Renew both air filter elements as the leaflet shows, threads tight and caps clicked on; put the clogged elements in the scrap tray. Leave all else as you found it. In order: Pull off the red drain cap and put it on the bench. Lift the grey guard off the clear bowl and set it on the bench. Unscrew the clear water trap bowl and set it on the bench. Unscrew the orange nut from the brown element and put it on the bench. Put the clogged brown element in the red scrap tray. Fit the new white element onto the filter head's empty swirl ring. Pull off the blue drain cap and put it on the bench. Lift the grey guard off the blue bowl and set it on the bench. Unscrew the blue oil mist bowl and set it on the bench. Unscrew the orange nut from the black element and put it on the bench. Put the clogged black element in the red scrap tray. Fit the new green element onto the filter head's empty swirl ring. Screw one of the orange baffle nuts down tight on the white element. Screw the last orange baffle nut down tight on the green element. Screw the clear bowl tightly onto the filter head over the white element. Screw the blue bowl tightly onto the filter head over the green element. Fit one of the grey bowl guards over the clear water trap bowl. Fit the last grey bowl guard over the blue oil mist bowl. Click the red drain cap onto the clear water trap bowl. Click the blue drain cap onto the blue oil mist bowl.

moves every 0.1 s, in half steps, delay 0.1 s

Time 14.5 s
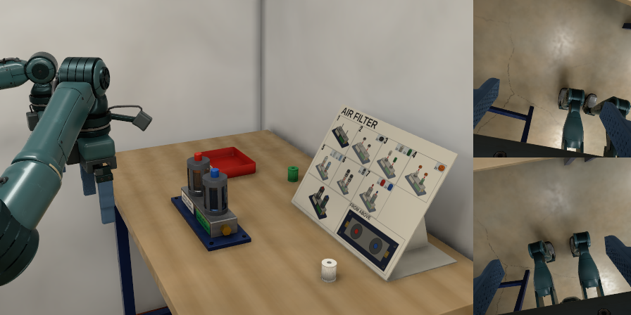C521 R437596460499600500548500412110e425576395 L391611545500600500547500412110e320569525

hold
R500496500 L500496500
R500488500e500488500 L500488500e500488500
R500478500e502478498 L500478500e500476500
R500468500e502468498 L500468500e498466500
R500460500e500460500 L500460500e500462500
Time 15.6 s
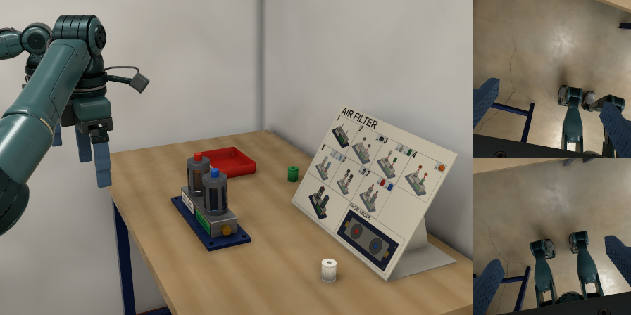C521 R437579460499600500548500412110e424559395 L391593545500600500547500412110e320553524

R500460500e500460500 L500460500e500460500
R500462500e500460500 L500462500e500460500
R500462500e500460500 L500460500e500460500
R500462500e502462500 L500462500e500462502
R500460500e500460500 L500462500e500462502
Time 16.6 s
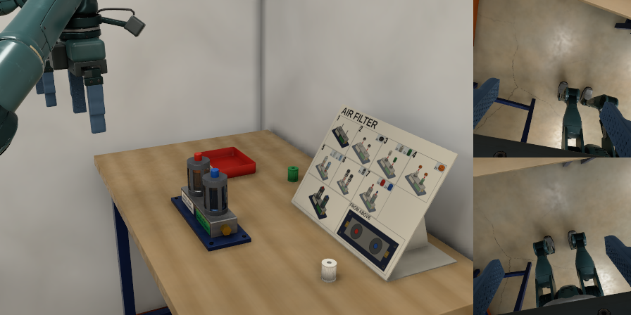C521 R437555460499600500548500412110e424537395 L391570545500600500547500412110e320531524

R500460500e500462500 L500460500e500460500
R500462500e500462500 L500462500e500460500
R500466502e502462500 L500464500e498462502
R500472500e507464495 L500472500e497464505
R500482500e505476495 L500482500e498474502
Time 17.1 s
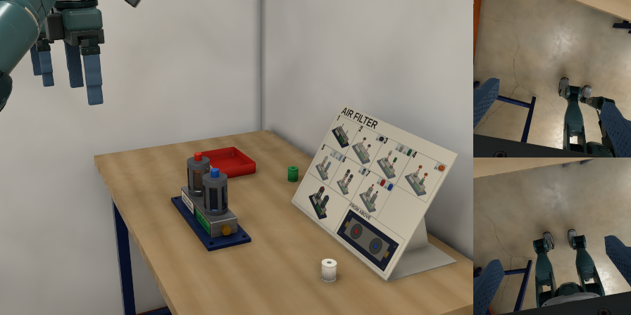C521 R437547460499600500548500412110e425526395 L391561545500600500547500412110e320520525

R500492500
hold
hold
hold
hold
hold
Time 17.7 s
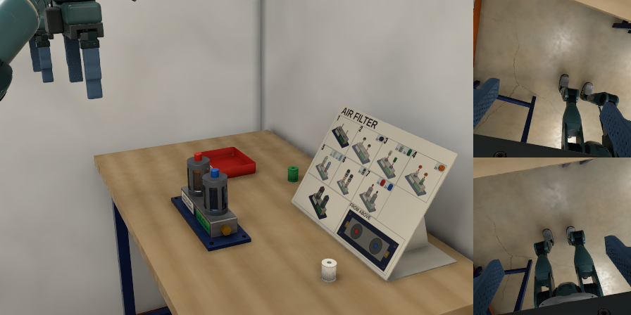C521 R437546460499600500548500412110e425525395 L391560545500600500547500412110e320519525

B503502499
B509506497
B516511494
B522515492
B528519490
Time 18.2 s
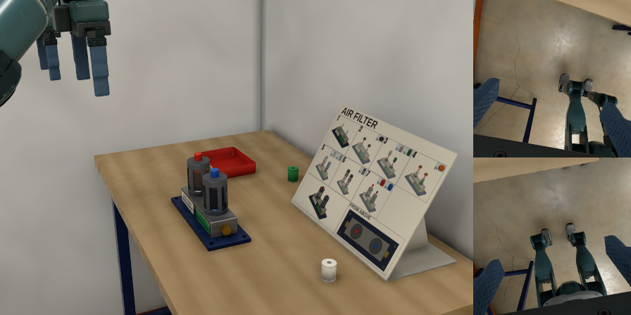C521 R442546467500600500547500412110e428525400 L398560552500600500545500411110e325519532

B534523488
B539526485
B543528484
B547531483
B550533482
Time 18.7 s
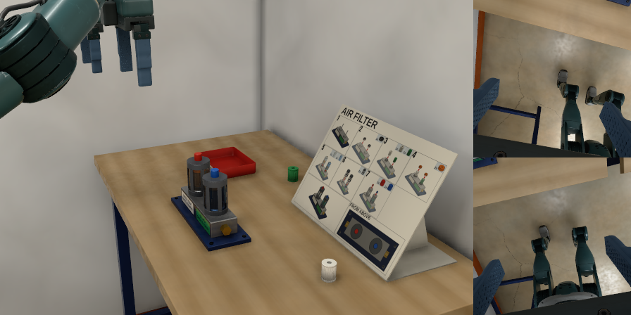C521 R459546484500600500541500409110e440525417 L420560572500600500540500408110e345519555

B552534481
B554535480
B554536480
B555536480
B554535480
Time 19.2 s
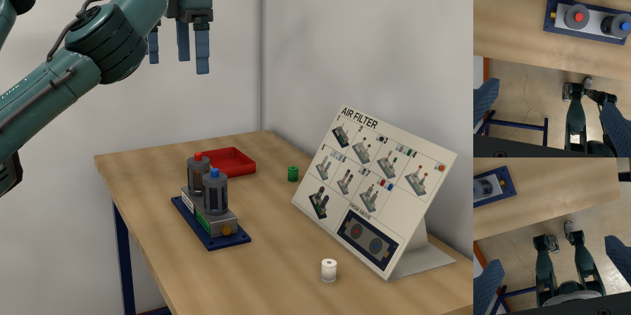C521 R482546506500600500534500406110e458525440 L450560596500600500533500406110e373519584

B552535481
B549533482
B547531483
B543528484
B539526486
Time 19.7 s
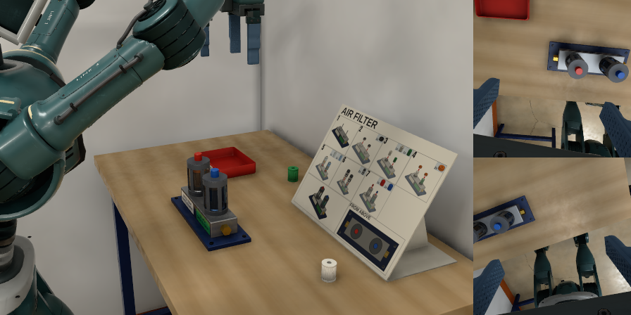C521 R502546521499600500528500404110e475525459 L475561614500600500527500404110e401519609

B534523488
B528519490
B522515492
B516511494
B509506496
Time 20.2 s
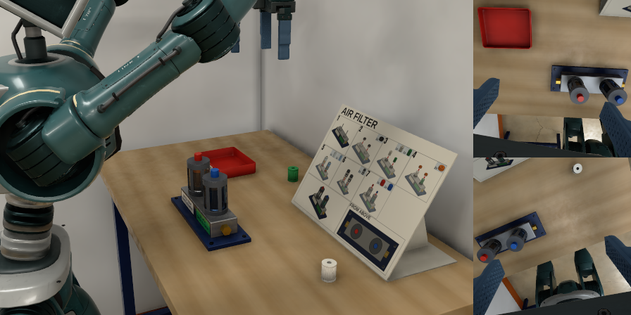C521 R514546531499600500525500403110e485525470 L491561624500600500523500403110e416519622

hold
hold
hold
hold
hold
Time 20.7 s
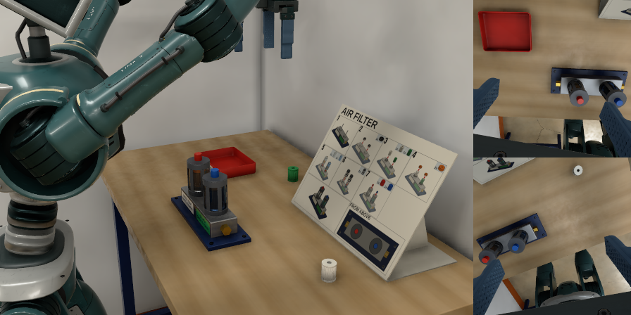C521 R514546530500600500525500403110e486525470 L491560624500600500523500403110e417519622

hold
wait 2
L500500502
L499500506502502498500
L495498511503504495500
L492496515505506495500
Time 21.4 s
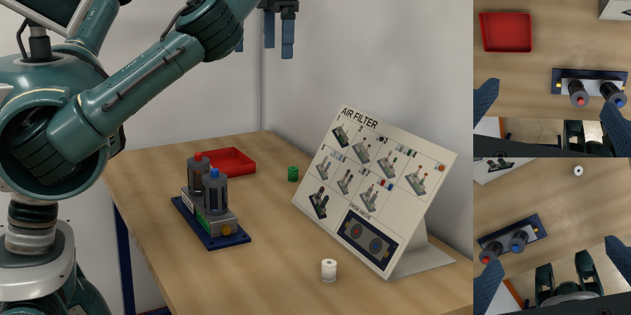C521 R514546531499600500525500403110e486525470 L491560625501600501522501402110e416519623

L491494519507506493500e478496503
L491494525509508491500e472496504
L488494530511512490500e467500509
L487494534511514488500e463502511
L485494536512516486500e457504512
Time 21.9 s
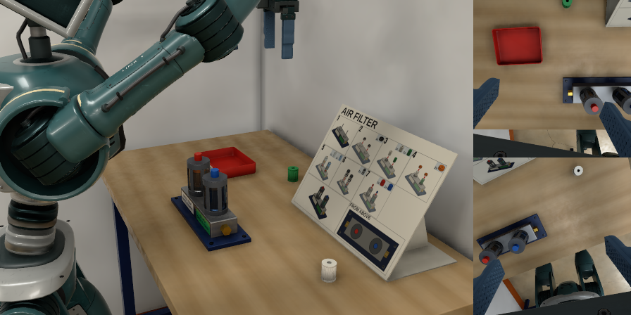C521 R514546531499600500525500403110e486525470 L488559631509599508514507401110e408519625

L483494537516518486500e453506512
L483492537518520485500e451510513
L483494537518522485500e449514513
L485496536520526483500e446518516
L486496532522530483500e444522516
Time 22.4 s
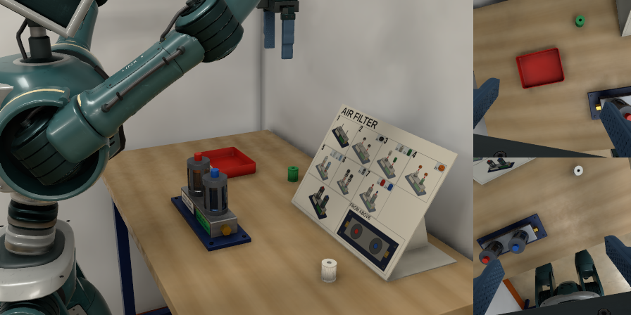C521 R514546530499600500525500403110e486525470 L484557642526594520497522402110e394522629

L488496528524532483500e446528516
L495498521528534482500e448534515
L502494512530538480500e450540517
L513488504533542475500e454546516
L526474496538546467500e458552518
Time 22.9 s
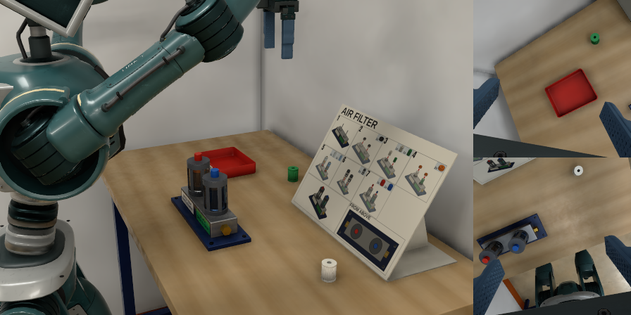C521 R514546531499600500525500403110e486525470 L483555648555578530470552420110e380532634

L539454489543548458500e464558519
L548428481548548449500e474560518
L550408479551542443500e484558516
L543398478552536440500e492554515
L531396476554532440500e498552514
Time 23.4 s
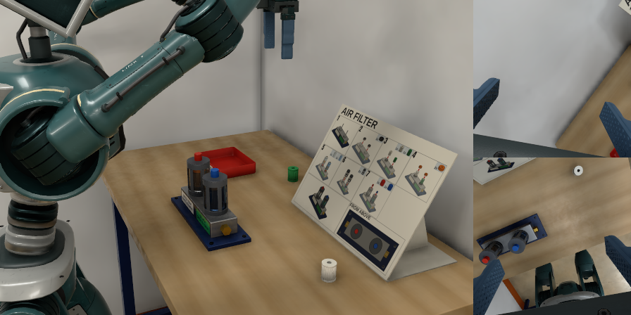C521 R514546531499600500525500403110e486525470 L494537643591533525478589461110e374548638

L520402469559530441500e504550514
L510416458561526445500e510548513
L506436443564526449500e512546513
L502460425566526455500
L498484409567528460500
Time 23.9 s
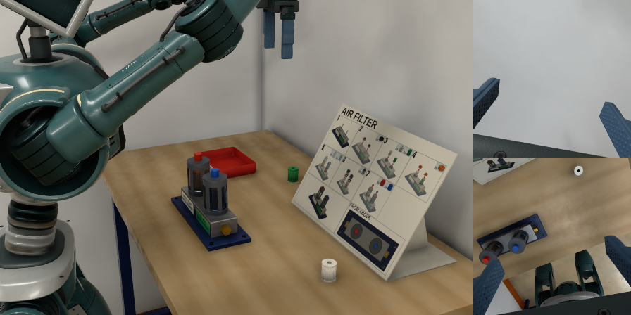C521 R514546531500600500525500403110e486525470 L498515631597475499525595518110e377560642

L496506396568528466500
L492526384569530470500
L485542377569534472500
Re500500500 L481562373569536474500e529526506
L475580374570538478500e531520506
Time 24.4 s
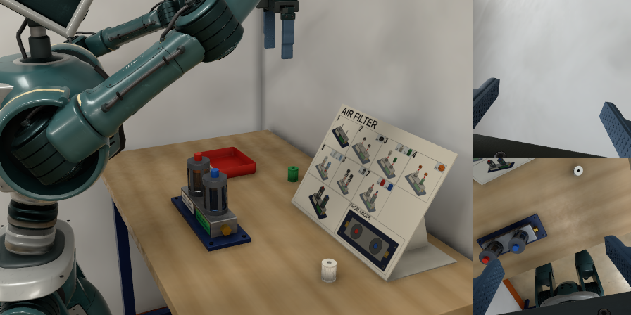C521 R514546531499600500525500403110e486525470 L495521600579464450561555557110e384568643

L466594373572540478500e533518506
L464612386570540482500e535514505
L460620402571542484500e535506505
L457626419571542486500
L455630436569540489500
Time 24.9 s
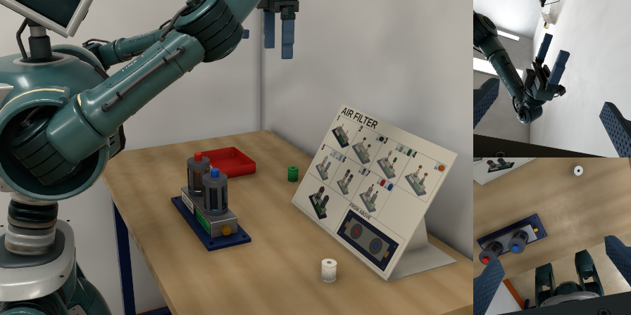C521 R514546531499600500525500403110e486525470 L485550569547500412588503547110e393572644

L458632455569540489500e536504501
L460628475567538491500e536498499
L463622493566536493500e534492499
L467612509564534495500e530494500
L471600524562530496500e530494498
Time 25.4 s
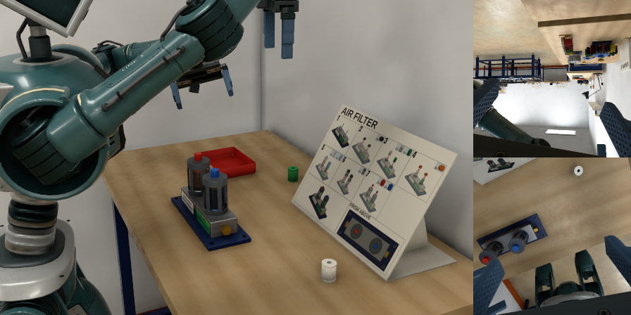C521 R514546531499600500525500403110e486525470 L474585561517553417597477505110e402572644

L476592534558528496500e526494498
L481580541556526496500e530492496
L486566548552524497500e526490496
L491554550548520497500e524488497
L495542551546518498500e522488497
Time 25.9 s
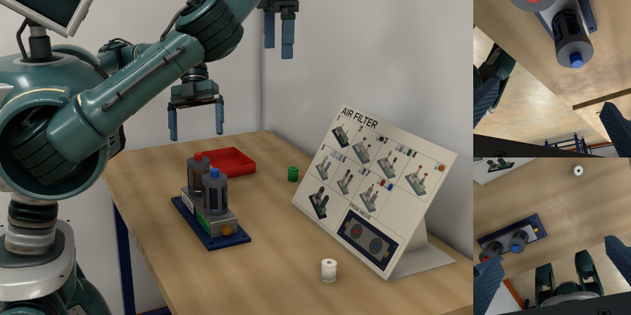C521 R514546531499600500525500403110e486525470 L468608573502590457592482466110e409569643

L497532549542516498500e522490495
L498526545536512499500e516490496
L499520540532510500500e518494496
L501512536528510500500e516492496
L500508532522508499500e510494497
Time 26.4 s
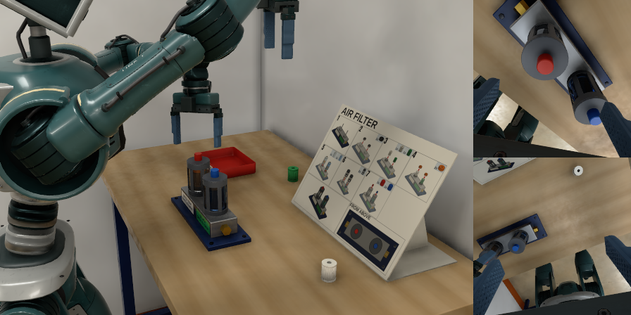C521 R514546531499600500525500403110e486525470 L468615585500599487587494452110e414567642

L502506526518504500500e504492499
L500504518514504500500
L501500510508502499500
L501500504504500499500
hold
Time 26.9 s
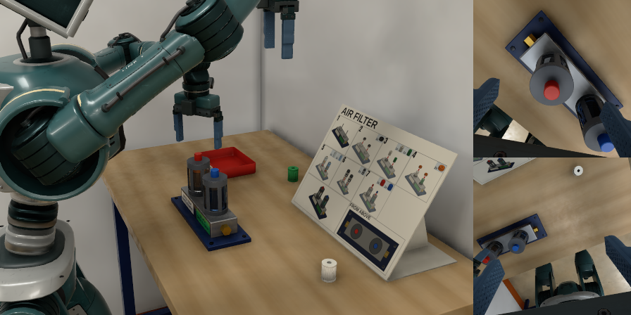C521 R514546530499600500525500403110e486525470 L468616590500600500585500448110e415566642

hold
L500510498500500500460
L497522496500500500460
L497534496500500500460
L499538496498500500460
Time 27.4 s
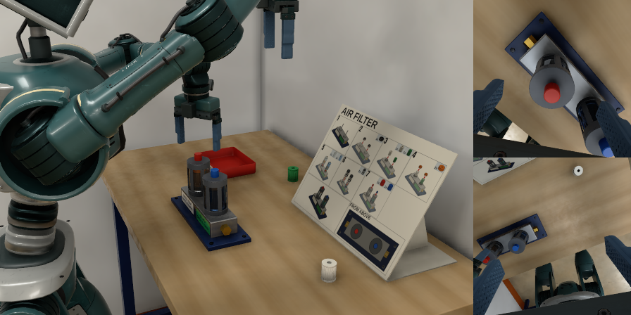C521 R514546531500600500525500403110e486525470 L468619589500600500585500448092e415567642

L500530498500500500460
L500518500500500500460
L500508498500500500464
L500502500500500500500
hold
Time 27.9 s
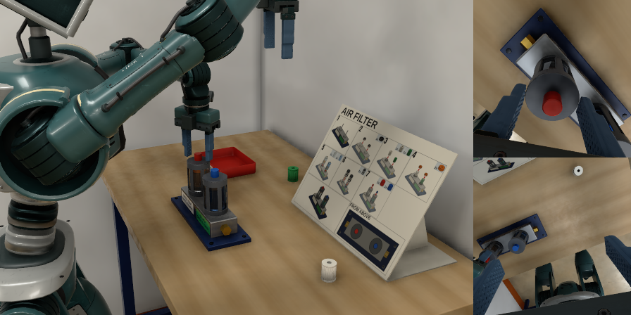C521 R514546531499600500525500403110e486525470 L468625589500600500585500448042e415569642

L500500500500500500460
L500500500500500500466
hold
hold
hold
